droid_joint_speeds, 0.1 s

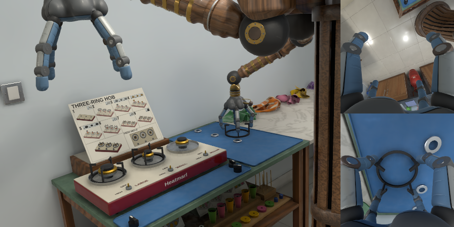R joints 85 83 -119 90 82 -61 -16, 513 -665 56, -1 0 -100, 91 42 -1, 139, tips 0 -80 179, 79 0 179, -1 78 179, -79 0 179. L joints -6 113 72 115 -118 -96 -25, 359 623 581, 0 0 -100, 0 -100 0, 195, tips 0 110 179, 110 0 179, 0 -110 179, -110 0 179. Torso joints 443. Base. Camera -171 1145 661, 51 -82 -25, -86 -51 -10

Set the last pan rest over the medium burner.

[-0.04, 0.15, 0.08, 0.34, 0.00, -0.11, 0.32, 0.37, 0.000, 0.000, 0.000, 0.000, 0.000, 0.000, 0.000, 0.000, 0.000, 0.000, 0.000, 0.000, 0.00, 0.01, 0.00, -0.01, -0.01, -0.01, 0.00, 0.00, 0.000, 0.000, 0.000, 0.000, 0.000, 0.000, 0.000, 0.000, 0.000, 0.000, 0.000, 0.000, -0.006, 0.000, 0.000, 0.00]
